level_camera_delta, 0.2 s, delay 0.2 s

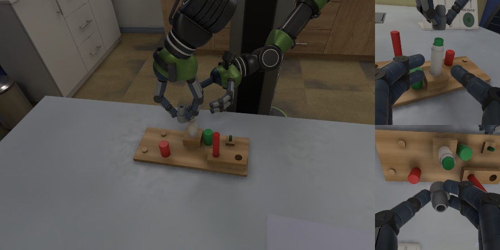R -44 372 415, 1 99 -12, 100 -2 -9, 16, tips 0 -16 145, 12 16 146, -12 18 146. L 16 421 499, -56 15 -81, -82 0 57, 34, tips 0 26 145, 12 -25 146, -12 -25 146. Base. Camera 520, -6 71 70, 100 8 0

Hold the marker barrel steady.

R518500526499464499485t500514495i500489496m500487496 L469519455501500500499t500500500i500500500m500500500 B500500500
